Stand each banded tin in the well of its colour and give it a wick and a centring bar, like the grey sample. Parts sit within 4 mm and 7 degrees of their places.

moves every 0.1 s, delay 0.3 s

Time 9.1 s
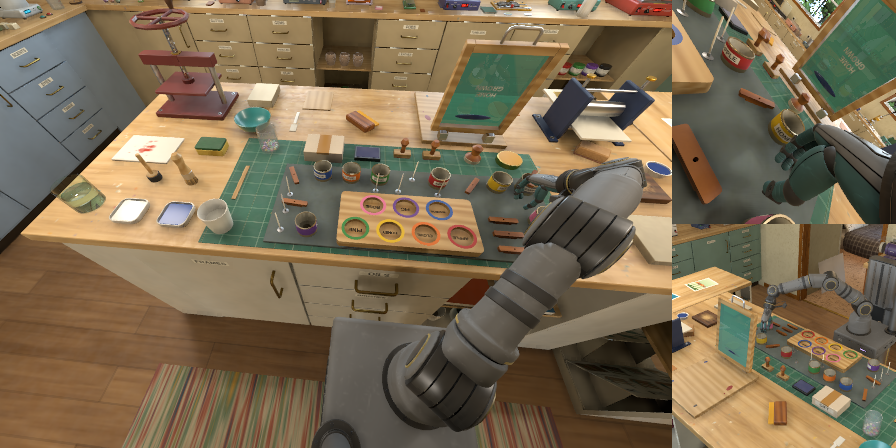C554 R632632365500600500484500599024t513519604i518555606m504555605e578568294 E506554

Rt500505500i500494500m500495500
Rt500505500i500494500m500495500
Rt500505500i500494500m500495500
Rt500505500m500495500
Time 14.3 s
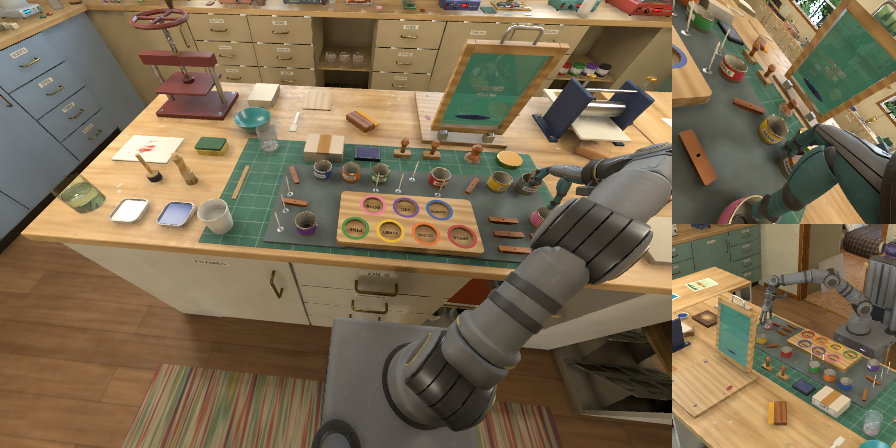C554 R635619359500600500484500599069t512498605i517580607m503580605e578565290 E506554

R504505493
hold
R501500499500500500500
R500499500
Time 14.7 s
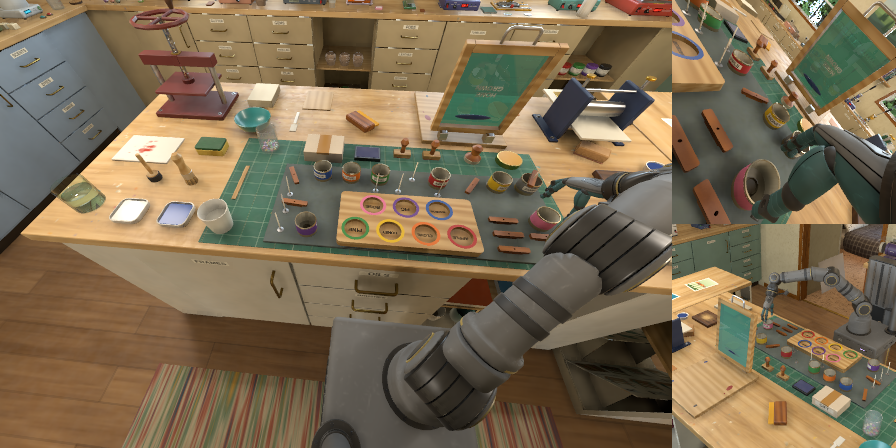C554 R640620350500600500484500599069t512498605i517580607m503580605e580564287 E506554

hold
hold
hold
R500505500
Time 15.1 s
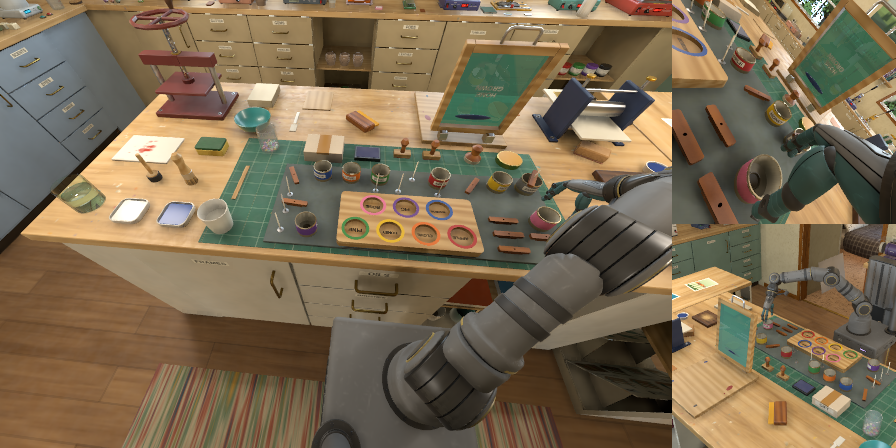C554 R641621350500600500483500599069t512498605i517580607m503580605e580564287 E506554

R500511500t500502500i500505499m500497500
R500517500t500504500i500503499m500495500
R500520500i500502499
R500520500t500504500m500495500
R500518500t500504500i500498499m500495500
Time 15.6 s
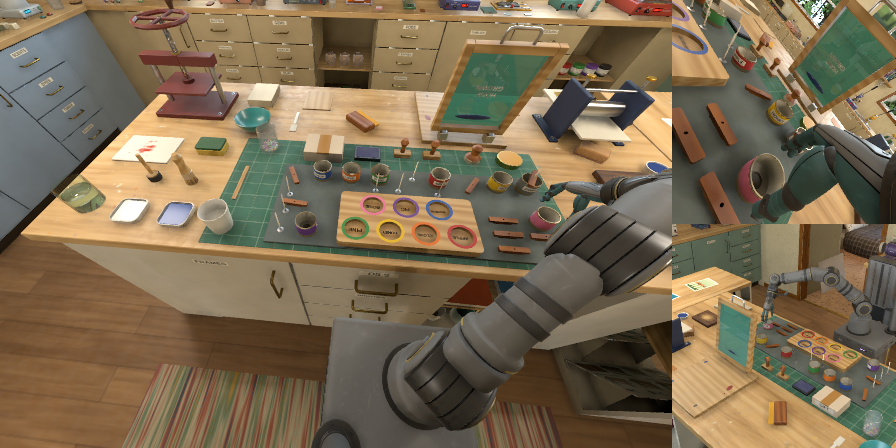C554 R640623350500600500483500599068t512499605i517582607m503578605e580564287 E506554

R500513500m500495500
R500508500t500504500i500497500m500495500
Ri500496500m500495500
Rt500499500i500496500m500499500
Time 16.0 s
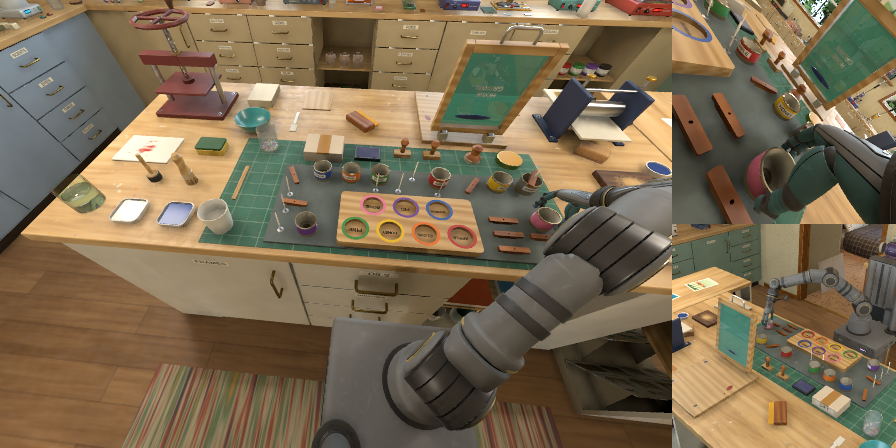C554 R641630350500600500483500599060t513504605i517580606m503572605e581565288 E506554

Ri500497500
Ri500496500
Ri501496500
hold
Rt500499500i500496500
